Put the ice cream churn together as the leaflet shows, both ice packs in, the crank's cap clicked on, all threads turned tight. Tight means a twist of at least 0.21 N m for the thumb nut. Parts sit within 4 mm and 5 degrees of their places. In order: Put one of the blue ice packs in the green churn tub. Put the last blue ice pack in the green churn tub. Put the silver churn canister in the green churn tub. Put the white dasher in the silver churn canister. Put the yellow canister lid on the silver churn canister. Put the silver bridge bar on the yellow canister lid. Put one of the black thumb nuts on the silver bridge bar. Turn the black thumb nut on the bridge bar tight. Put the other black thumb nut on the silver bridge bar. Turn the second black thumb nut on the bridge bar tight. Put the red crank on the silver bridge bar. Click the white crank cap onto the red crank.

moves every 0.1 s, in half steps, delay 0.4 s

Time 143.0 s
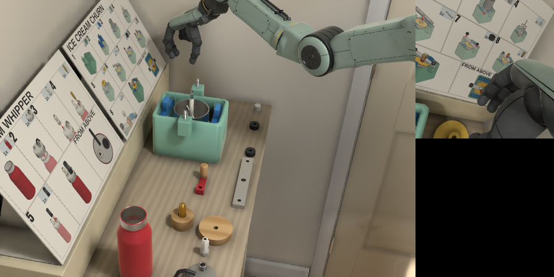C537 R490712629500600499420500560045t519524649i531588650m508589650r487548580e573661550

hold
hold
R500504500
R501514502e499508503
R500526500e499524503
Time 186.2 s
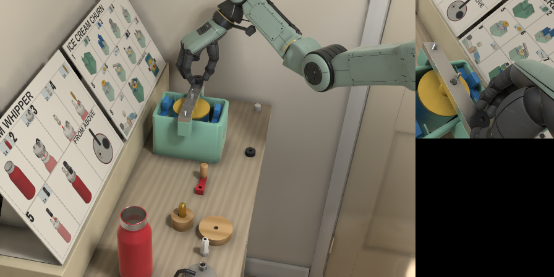C537 R501718611497600500405497469025t519532649i530577650m508576650r487548579e580677556

R497498499500576500500i500493499m500492498r500500497
R496498497500576500500t503516495i499492498r500500497
R496498497500574500500t503517495r500501497
R497498499500576500500i499493498r500501497
R497498499502576499500m500493497r500501497
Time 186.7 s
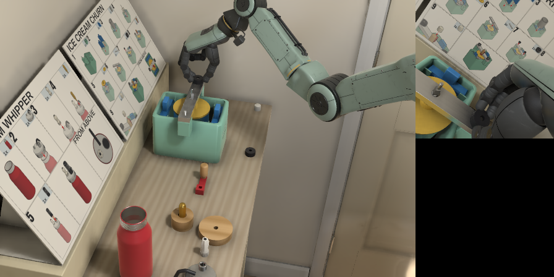C537 R502719611498600501405497532021t518536648i530576649m508575649r487548574e583694543

R497498499502576499500
R496498500502576499500r500501498
R496498500502576499500
R496498500502578499500
R496498502502580499500r500502499
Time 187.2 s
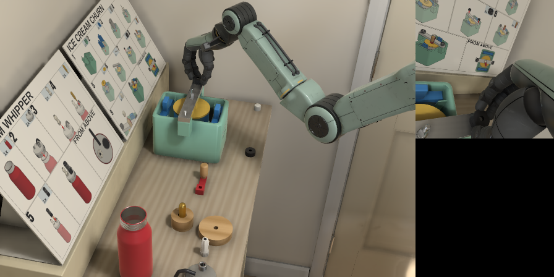C537 R502719611498600502449498586021t519535648i530576649m508574649r487550570e579698533

R496498502502580499500
R496498502502576499500t502511497i499496499m500496498r500500499
R497498504499566498500t500502500i500499500m500499500r500499501
R497496504499550498500t500499500i500501500m500501500
R499496503502526499500t501500500r500499501
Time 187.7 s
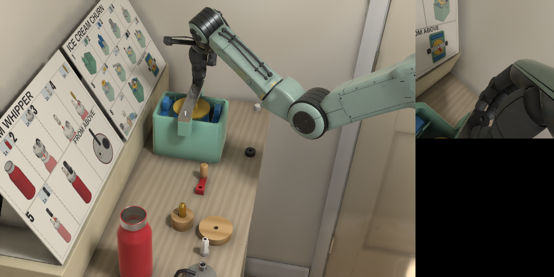C537 R502719610500600503520497598021t518535648i530575649m508574649r487552568e566689531

Rt502500500i500502500m500501500
Ri500502500m500501500
R500500500t501498500i500504500m500504500
Rt501498499i500503500
Rt501498499m500502500
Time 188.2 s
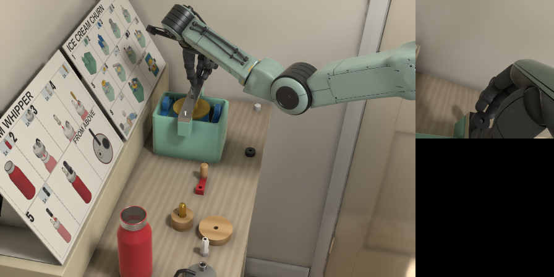C537 R502718611501600503554497584025t517532649i530576649m508576649r487550569e558678534

R500500500500492500500m500502500r500500501
R500500500500470500500i500501500m500503500r500499506
R502500499499448498500t500500501i500502501r500499507
R502500499500432500500r500499507
R500500500500424500500r500499505
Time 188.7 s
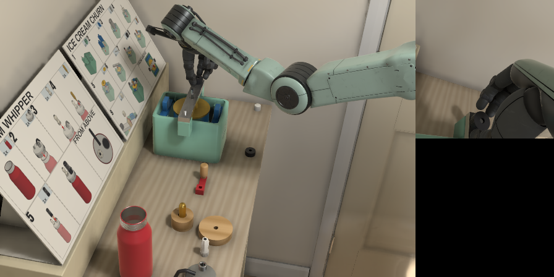C537 R501718611501600503552497585031t519529648i530580649m508579649r487550569e559679533

R500500500500422500500r500499504
R500500500501422502500
R502502499499424503500
R500500500498426501500
R501500502498426501500
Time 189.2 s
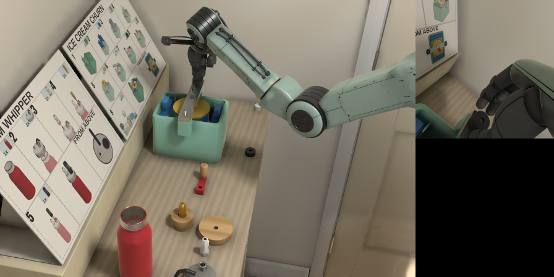C537 R501718611500600503491497600034t519529649i530582650m508582649r487548578e571694530

R501500502498426501500
R500500500498426501500
R500500500499424503500
R500500500498424501500
R501500502498426501500t501502500i500498500
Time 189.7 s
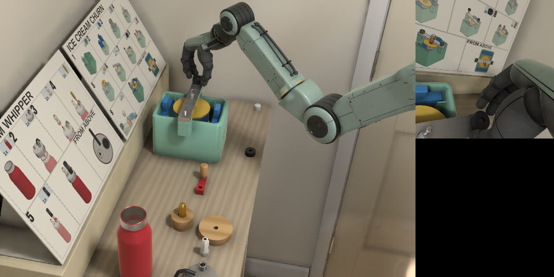C537 R501719611499600503428497569034t519529649i530582650m508582649r487548579e581698536

R501500502498428501500t501505500i500494500m500496501
R500500500497430499500t500505500
R500498500497434499500t500505500i500495500m500495500
R500498500498442501500t500501500i500499500m500499500
R500498500498478501500t500505499i500497499m500498499r500500499
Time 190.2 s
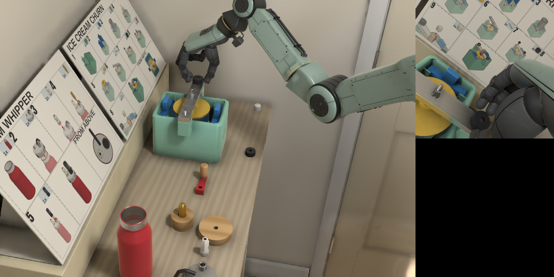C537 R501719611498600502400497505030t519531649i530580650m508582650r487548580e583689548

R500498500498524501500t500513497i499494498m500495498r500500497
R499498498498554501500t501519494i499491497m499492497r500500496
R499498498498566501500
R497498499500572500500t503518494i499490497m499492497r500500496
R497498499500574500500t503518495
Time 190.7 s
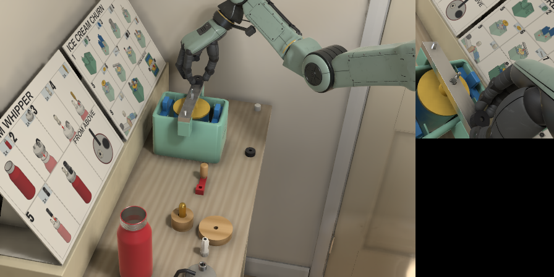C537 R502719611497600500403497476023t520534649i531576650m508577649r487548578e580680554

R497498499500576500500m500492497r500500497
R498498501500576500500r500501497
R498498501502576499500
R498498501502576499500t503517496i498492498r500501497
R498498501502574499500m500493498r500501497
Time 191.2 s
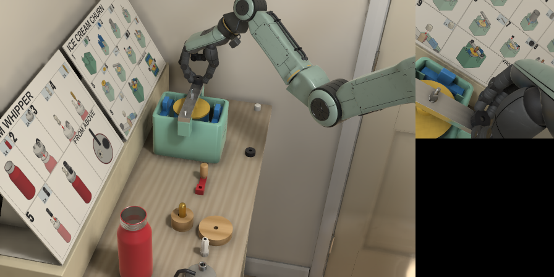C537 R502719610497600501409497542020t519535648i531574650m508576649r487548573e584696541

R498498501502574499500t504516496m500494498
R499498503502576499500t504515496i499493498r500502498
R499498503500578500500t503513497i499494498m500495498
R499498503499580498500t503511497i499495498m500496498
R499498503501580497500t503510498m500497499
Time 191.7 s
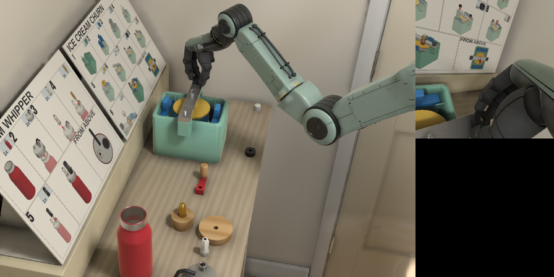C537 R502719610498600502459497591021t519535649i531574650m508576649r487550568e578698532

R499498503501578497500t502507498i499497499m500498499
R499498503501568497500t500503500i500499500m500499500
R501498502502554499500t500501500i500501500m500501500
R501498502502530499500t501500500
R500498500499510498500t501500500i500502500m500501500
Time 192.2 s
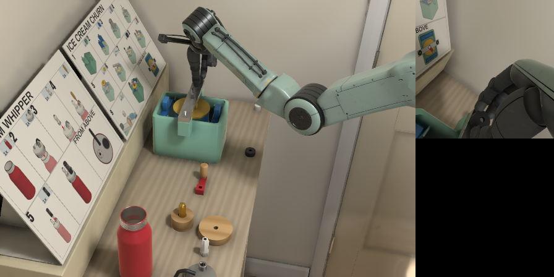C537 R501719610500600502531498595022t520534649i531574650m508575649r487551567e564686531

R500498500499502498500t501500499i500502500m500501500
Rt501497499i500504500m500504500
Rt500495499i500506500m500505500r500498504
Rt500496500r500497507
R502500499500494500500t500499500m500503500r500498509
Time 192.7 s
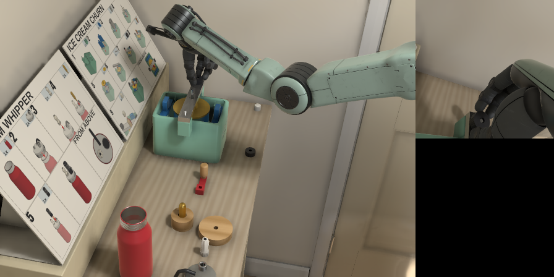C537 R502719611501600503554497584025t519532649i531576650m508577649r487551567e558678534

R500500500500474500500r500499507
R500502500500452500500i500501500r500500505
R502500499500436500500t500501500r500500503
R502500499500426500500
R500500500500422500500r500500501
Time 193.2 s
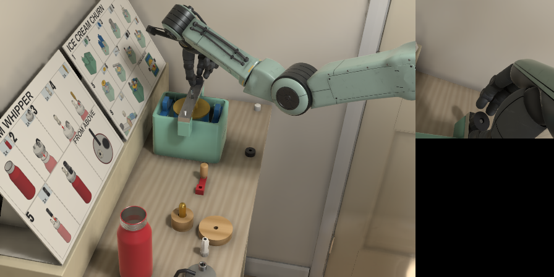C537 R501719611501600503547497588035t519528648i531582650m508583649r487549576e560681533

R500500500500422500500
R501500502501424502500
R500500500499424503500
R500500500498426501500
R501500502498426501500
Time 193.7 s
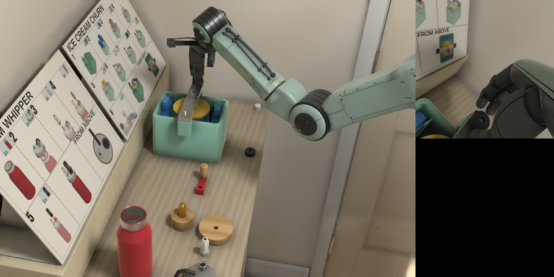C537 R501719611500600503480497598034t520529648i531583650m508583649r487549579e573696531

R501502502498426501500
R500500500499426503500
R500500500498424501500
R501498502498424501500
R501500502498426501500t500503500i500497500m500497500
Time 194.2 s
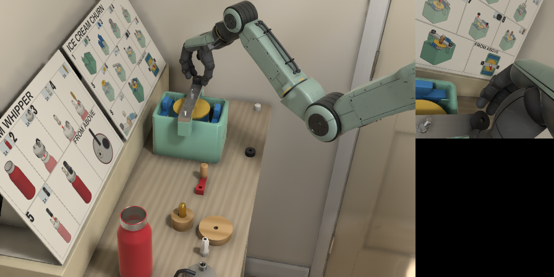C537 R501719611499600503420497561034t520529648i531583650m508583649r487549579e582697537

R500500500498428501500t500504500i500496500m500496500
R500498500497434499500i500496500m500496500
R502498499497440499500t500504500i500496500m500496500
R502498499i500496500m500496500
R500498500498516501500t500499500i500501500m500501500
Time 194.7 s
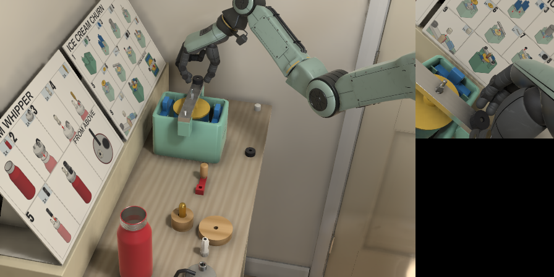C537 R501719611497600502400498494030t520532648i531580650m508581649r487549580e582686550

R499498498498550501500t500504499i499499500m500499500r500500499
R499500498500566500500t501511497i499496499m499496498r500500497
R499500498500570500500t501519495i499491498m499491497r500500496
R499500498501572502500
R497500499501574502500t503517495i499491497r500500497
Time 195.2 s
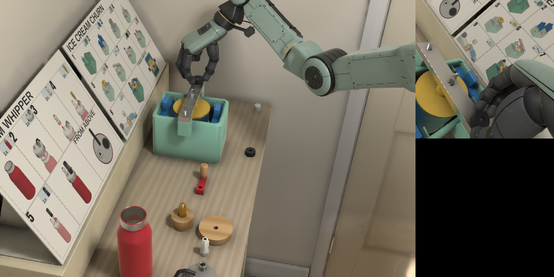C537 R501719611497600500401497485025t520534648i531578650m508578650r487549579e581683553

R498500501500576500500m500494498r500500497
R498500501502576499500t503517495r500500497
R498500501502576499500r500501497
R496500502502574499500r500501497
R496500502502574499500
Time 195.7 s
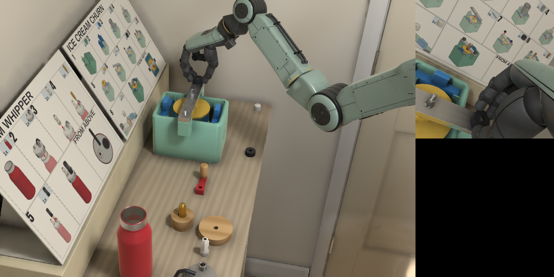C537 R502719610497600501415497552020t519537648i531576649m508575649r487549574e583697539

R498500501502576499500t503517495r500501497
R499500503499578498500
R497500504499578498500
R499500503501578497500r500502499
R499500503501578497500t503514496i498493498m500496498r500501499
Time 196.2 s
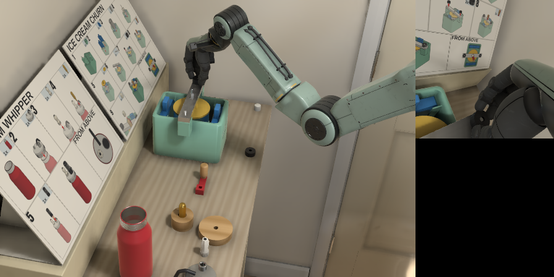C537 R502719610498600503470497595020t519536648i531576649m508574649r487550570e576698531

R499500503501570497500t501505499i499497500m500498500
R499498503501558497500t500499500i500501500m500501500r500499501
R501498502501536497500
Rt501500500i500501500m500501500
Rt501500500i500502500m500501500
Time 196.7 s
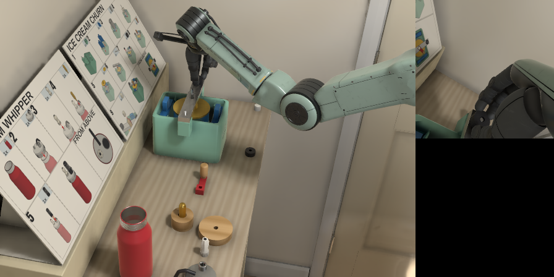C537 R501719610500600503540497591020t519535648i531576649m508574649r487552568e562684532

R501500502500500500500t501499500i500503500m500503500
Rt501497500i500503500m500504500
hold
R500500500500498500500t502498499
R500500500500478500500t501500500
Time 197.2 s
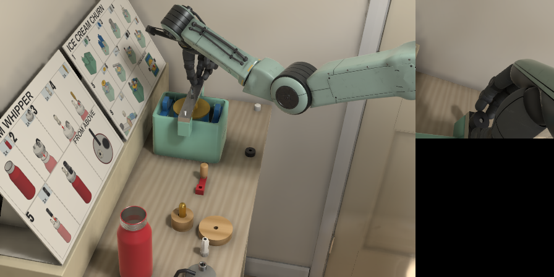C537 R502718611501600503554497584026t518533648i531578649m508576649r487551569e558678534

R499500498500456500500i500501500m500502500r500499503
R501500497500438500500i500502500r500499506
R502500499500426500500m500503501r500498508
R503502501500422500500t500499500r500499507
R501500502500422500500i500501500r500499505
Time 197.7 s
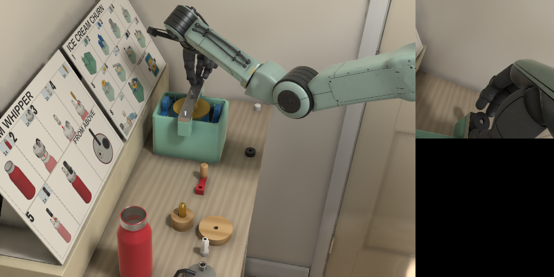C537 R501719611501600503540497592031t519530648i531580650m508580649r487550569e562683532

R500500500500424500500
R500500500498424501500
R500500500499424503500
R500500500499426503500
R500502500498426501500
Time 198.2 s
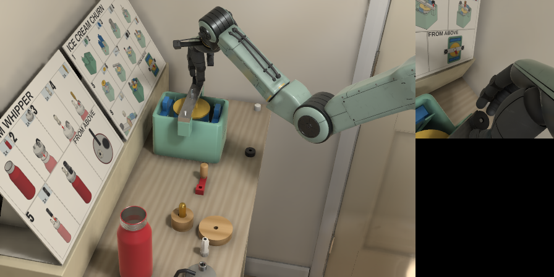C537 R501719611500600503469497595034t519530648i531582650m508582650r487548579e575697531

R501500502498426501500
R501500502498426501500
R501500502498426501500
R500500500498426501500t500503500i500498500m500497500
R500498500498426501500t500504500i500496500m500495500
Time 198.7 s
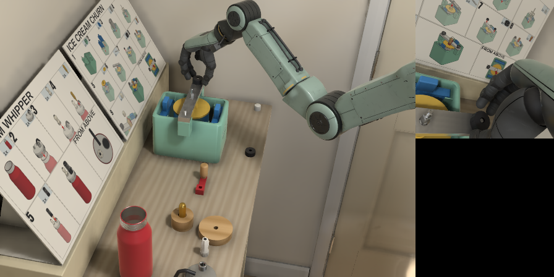C537 R501719610498600503414497551034t519529648i531582650m508582650r487548579e583697539

R500498500497430499500
R501498502497438499500t500500501i500496500m500495500
R500498500498462501500t500498500i500496500
R502498499498506501500t500501500i500501500m500499500
R501500497498544501500t500508498i499498499m500498499r500500499
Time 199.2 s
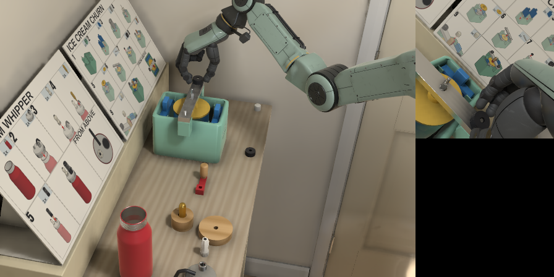C537 R501719611498600501401498484027t520532648i531579650m508578650r487548579e581683553

R501500497500564500500t501515497i499495499m500495498r500500497
R499500498500570500500t502519495i499491498m500492497r500500496
R497500499500572500500
R497500499500574500500t503518495i499492498m500491497r500500497
R497500499500576500500r500500497
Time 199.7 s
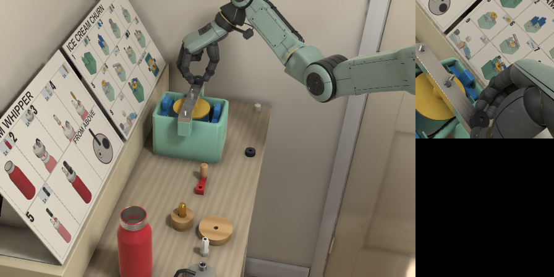C537 R502719611497600500400497496022t519535648i530577649m508575649r487548578e582686550

R497500499500576500500r500500497
R497500499502576499500m499493497r500501497
R497500499502576499500t503516496i499493498r500501497
R497500499502574499500i499494498m500494497r500501497
R498500501502574499500t503515496m500494498r500501497
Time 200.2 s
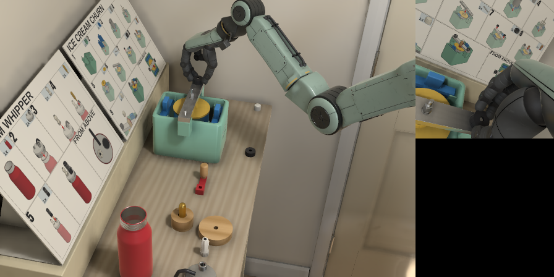C537 R502719611497600501421497562020t519536648i531575649m508574649r487548573e583698537

R498500501502578499500t503514496
R498500501502580499500m500495498r500502498
R496500502501578497500
R496500502499578498500t502513497i499495499
R499498503500572500500t501506499i500498500m500498500
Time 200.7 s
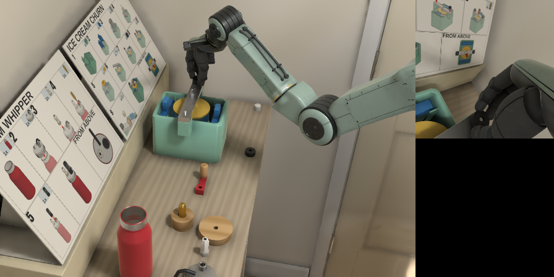C537 R502719610498600503481497598020t519535648i531576649m508574649r487550568e574696530

R499498503501562497500t501500500i500501500m499500500r500499501
R499498503501542497500t501500500m500501500
Rt501500500
Rt501500500i500502500m500501500
R500500500t501499500i500503500m500502500
